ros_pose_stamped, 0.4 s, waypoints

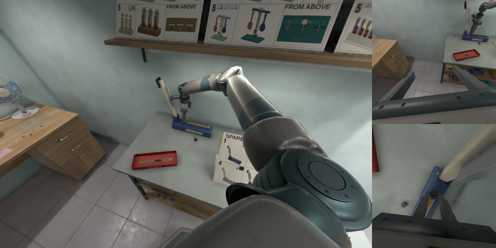R 722 -469 98, 2 1 -100, 79 -61 1, 32. L 535 385 343, 57 -52 -63, -62 -78 9, 128. Base. Head -36 43. Camera 122 -48 735, 59 -43 -68, -59 -81 0
right_pose: {position: {x: 0.7220, y: -0.4694, z: 0.0980}, orientation: {x: 0.898, y: 0.441, z: 0.014, w: 0.000}}
right_gripper: {position: 0.0317}
left_pose: {position: {x: 0.5348, y: 0.3848, z: 0.3433}, orientation: {x: 0.860, y: -0.278, z: 0.389, w: 0.177}}
left_gripper: {position: 0.1280}
base: {forward: 0.0000, left: 0.0000, turn_left: 0.000}
head: {pan: -0.629, tilt: 0.751}

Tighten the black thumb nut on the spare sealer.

right_pose: {position: {x: 0.7228, y: -0.4682, z: 0.0981}, orientation: {x: 0.758, y: 0.653, z: 0.011, w: 0.002}}
left_pose: {position: {x: 0.5349, y: 0.3850, z: 0.3432}, orientation: {x: 0.860, y: -0.278, z: 0.389, w: 0.176}}
base: {forward: 0.0000, left: 0.0001, turn_left: 0.001}
